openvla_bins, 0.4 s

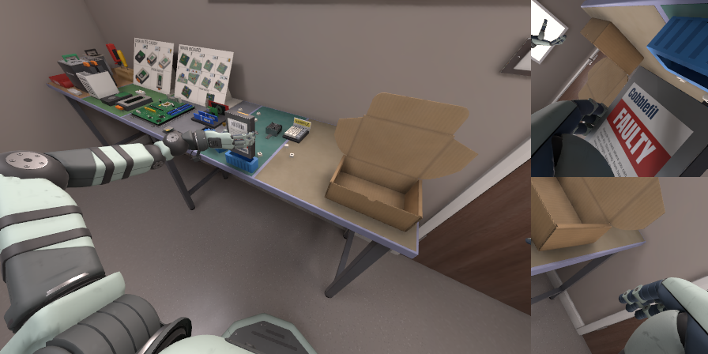R 496 154 299, 0 71 71, 28 -68 68, 81, tips 13 -10 103, 18 89 104, 3 90 105, -11 90 102. L -89 -147 605, 53 -56 64, -84 -39 37, 81, tips 14 10 102, 19 -99 97, 5 -98 101, -10 -98 98. Base. Head 16 45. Camera 1261, 0 -70 -71

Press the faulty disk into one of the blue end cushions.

128 128 128 128 128 128 255 128 128 128 128 128 128 128 128 128 128 128 128 128 130 131 129 129 129 255 127 128 128 128 128 128 128 128 128 128 128 128 128 128 128 128 128
